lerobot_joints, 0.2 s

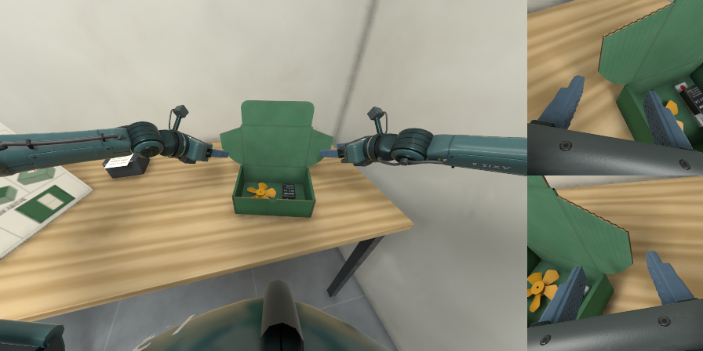R joints 111 54 -123 103 -116 15 -142, 604 -179 177, 71 50 -50, 57 -82 0, 66. L joints 104 59 -112 107 67 -24 33, 584 190 172, 70 -47 -54, -55 -84 1, 66. Torso joints 316. Base. Head 4 40. Camera 114 6 473, 76 5 -65, 7 -100 0
{"right_j1.pos": 110.6, "right_j2.pos": 53.7, "right_j3.pos": -122.8, "right_j4.pos": 103.0, "right_j5.pos": -115.8, "right_j6.pos": 14.9, "right_j7.pos": -141.6, "right_grip.pos": 60, "left_j1.pos": 103.7, "left_j2.pos": 59.1, "left_j3.pos": -112.0, "left_j4.pos": 107.3, "left_j5.pos": 66.5, "left_j6.pos": -24.1, "left_j7.pos": 33.2, "left_grip.pos": 60, "t1.pos": 316.0, "forward.pos": 0.0, "left.pos": 0.0, "turn_left.pos": 0.0, "pan.pos": 3.9, "tilt.pos": 40.2}

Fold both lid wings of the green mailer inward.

{"right_j1.pos": 109.1, "right_j2.pos": 49.6, "right_j3.pos": -121.8, "right_j4.pos": 98.5, "right_j5.pos": -112.8, "right_j6.pos": 13.9, "right_j7.pos": -143.5, "right_grip.pos": 60, "left_j1.pos": 102.3, "left_j2.pos": 55.4, "left_j3.pos": -111.8, "left_j4.pos": 102.4, "left_j5.pos": 67.1, "left_j6.pos": -20.3, "left_j7.pos": 31.6, "left_grip.pos": 60, "t1.pos": 316.5, "forward.pos": 0.2, "left.pos": 0.0, "turn_left.pos": 0.0, "pan.pos": 4.0, "tilt.pos": 40.2}
